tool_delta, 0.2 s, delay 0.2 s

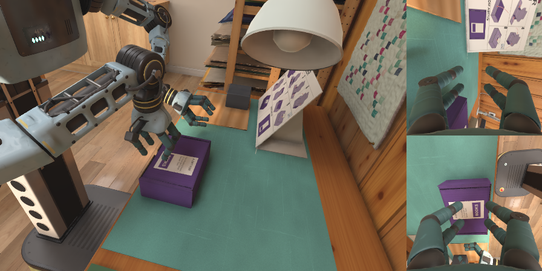R -90 372 442, 6 99 14, -96 2 28, 38, tips 18 -27 131, 19 27 131, -19 27 131, -19 -27 131. L 45 432 712, 91 34 -23, 33 -94 -8, 37, tips 19 27 131, 19 -27 131, -19 -27 131, -19 27 131. Base. Camera 1246, 4 59 81, 100 -7 0

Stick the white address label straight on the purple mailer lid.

R598508471499478506517t500491500i500508500m500509500r500492500 L499500500500500500499t500499500i500501500m500500500r500499500
